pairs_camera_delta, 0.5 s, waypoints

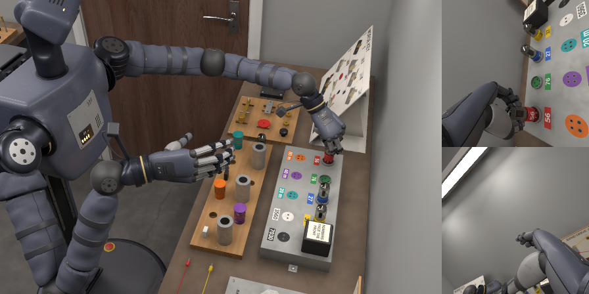R -29 -12 1040, 62 -41 66, 77 17 -62, 96, tips 15 -12 123, 21 106 124, 4 106 125, -13 107 122, -28 104 102. L 341 1 1501, 32 60 74, -44 -59 67, 22, tips 15 -29 124, 25 -65 125, 7 -65 125, -10 -43 56, -22 -42 51. Base. Camera 1072, 0 -74 -67

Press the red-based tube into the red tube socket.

R: position x=+0 y=+0 z=+0 | L: position x=+0 y=+8 z=+8 grip=-15 thumb thumb_x=+2 thumb_y=-27 thumb_z=-10 index index_x=-2 index_y=+13 index_z=-4 middle middle_x=-1 middle_y=+13 middle_z=-5 ring ring_x=+0 ring_y=+1 ring_z=+0 little little_x=+0 little_y=+0 little_z=+0 | base forward=+0 left=+0 turn_left=+0.0
